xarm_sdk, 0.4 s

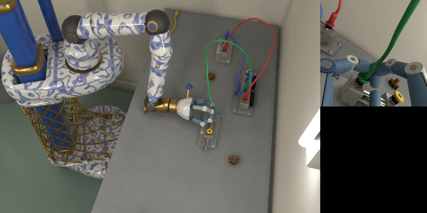R 560 -338 78, 93 -37 5, -37 -92 13, 5, tips 0 -15 132, 5 7 132, -6 6 131. Base. Camera 243 -1046 1174, 8 57 -82, 99 -14 0
arm.set_servo_cartesian([559.8, -338.2, 77.9, 70.2, -81.8, 88.1])
arm.set_gripper_position(33)
arm.move_thumb(0.0, -14.8, 132.5)
arm.move_index(4.7, 7.0, 131.7)
arm.move_middle(-6.3, 6.4, 131.2)
base.move(0.0, 0.0, 0.0)

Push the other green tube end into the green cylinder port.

arm.set_servo_cartesian([559.9, -338.1, 79.0, 76.2, -81.9, 82.0])
arm.set_gripper_position(152)
arm.move_thumb(0.0, 13.2, 108.5)
arm.move_index(-24.3, -14.2, 92.3)
arm.move_middle(19.3, -11.7, 96.3)
base.move(-0.1, -0.1, 0.0)
